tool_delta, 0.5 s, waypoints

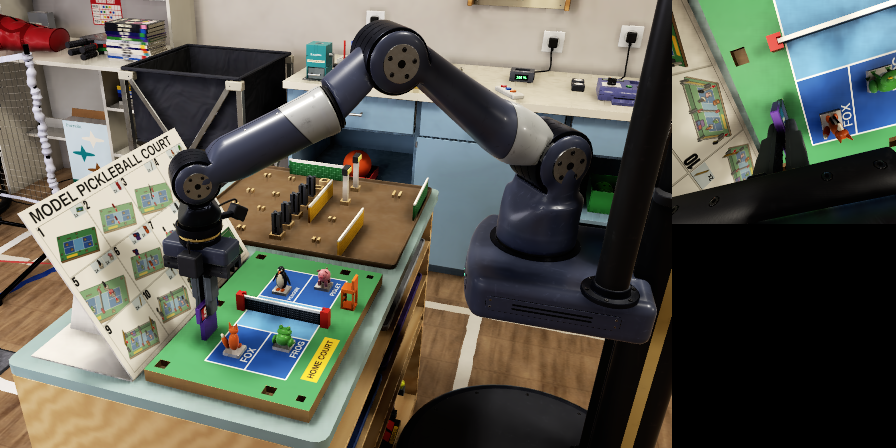R -202 575 860, 0 100 0, 95 0 -32, 7. Base. Camera 656, 1 44 90, 100 -1 0

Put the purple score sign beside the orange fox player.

R500501511500500500494 B500500500
